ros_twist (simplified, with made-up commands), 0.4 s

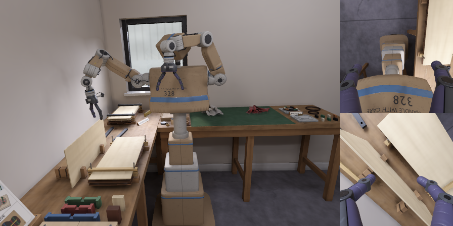R 231 -531 286, -6 12 -99, 68 73 5, 78, tips 0 -48 146, 0 47 146. L 280 -51 465, 0 0 -100, 0 -100 0, 126, tips 0 75 146, 0 -74 147. Base. Camera 1528 16 688, -96 -6 -29, -5 100 -5

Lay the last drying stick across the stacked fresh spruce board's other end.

right_twist: {linear: {x: -0.117, y: -0.173, z: -0.031}, angular: {x: -0.07, y: -0.09, z: 0.64}}
right_gripper: {position: 0.079}
right_thumb: {thumb_x: 0.000, thumb_y: 0.000, thumb_z: 0.000}
right_index: {index_x: 0.000, index_y: 0.000, index_z: 0.000}
left_twist: {linear: {x: 0.000, y: 0.000, z: 0.000}, angular: {x: 0.00, y: 0.00, z: 0.00}}
left_gripper: {position: 0.126}
left_thumb: {thumb_x: 0.000, thumb_y: 0.000, thumb_z: 0.000}
left_index: {index_x: 0.000, index_y: 0.000, index_z: 0.000}
cmd_vel: {linear: {x: 0.000, y: 0.000}, angular: {z: 0.000}}
